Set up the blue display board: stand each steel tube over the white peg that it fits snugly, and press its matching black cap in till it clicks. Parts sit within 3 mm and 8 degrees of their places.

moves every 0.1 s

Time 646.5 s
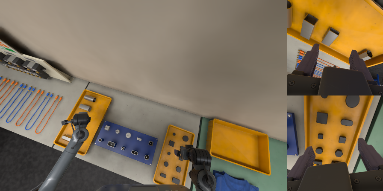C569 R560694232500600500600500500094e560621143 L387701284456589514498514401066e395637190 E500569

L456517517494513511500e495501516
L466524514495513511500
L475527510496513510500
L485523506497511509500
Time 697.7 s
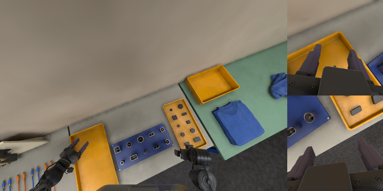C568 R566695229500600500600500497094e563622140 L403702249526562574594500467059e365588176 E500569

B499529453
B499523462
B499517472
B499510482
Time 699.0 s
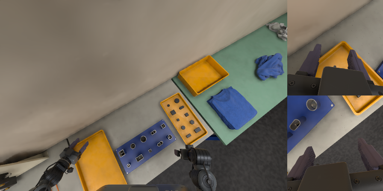C569 R565696233500600500600500501094e564623144 L401703247524562575595500470059e366589174 E500569

Re486500500
Re486500501
R500501500500499500500e488501502
R501505501500498500500e492502503
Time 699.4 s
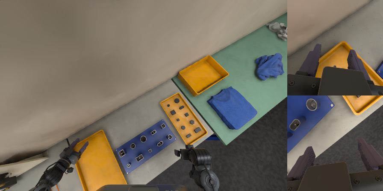C569 R565696233500600500600500502094e559623145 L401703247524562575595500470059e366589174 E500569

R503511502500496500500e493505505
R506518506500493500500e491509510
R510523510500491500500
R515525515500490500500
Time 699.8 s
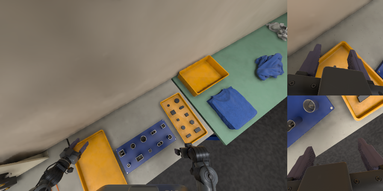C569 R567703236500600500599500511094e555627149 L401703247524562575595500470059e366589174 E500569

R515522514500492500500
R508511508500496500500
hold
R504502502500499500470e502506506
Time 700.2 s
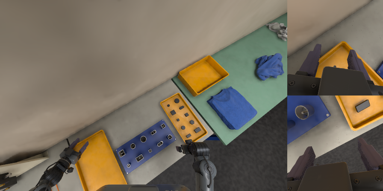C569 R571709240500600500598500519094e552632155 L401703247524562575595500470059e366589174 E500569

R515513513500496500500e501517521
R526523524500492500500
R529526528500491500500
R529526527500491500500
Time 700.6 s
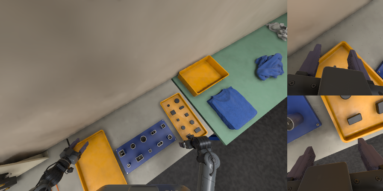C569 R580718248500600500596501529094e553641168 L401703248524562575595500470059e366589174 E500569

R527524522500491499500
R521521518501491500500
R515517513501491500500
R510512510500491500500
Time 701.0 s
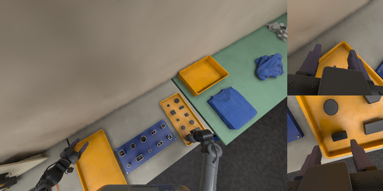C569 R590727257500600500591500542064e562646178 L401703247524562575595500470059e366589174 E500569

R506508505500492500500
R502505502500495500500
R500503500
hold
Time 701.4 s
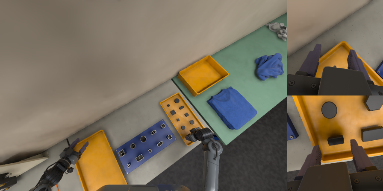C569 R592730258500600500587501549064e566647180 L401703247524562575595500470059e366589174 E500569

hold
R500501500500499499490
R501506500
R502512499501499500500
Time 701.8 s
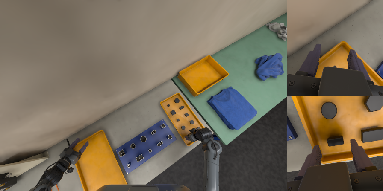C569 R592731258500600500587500550064e568647179 L401703247524562575595500470059e366589174 E500569

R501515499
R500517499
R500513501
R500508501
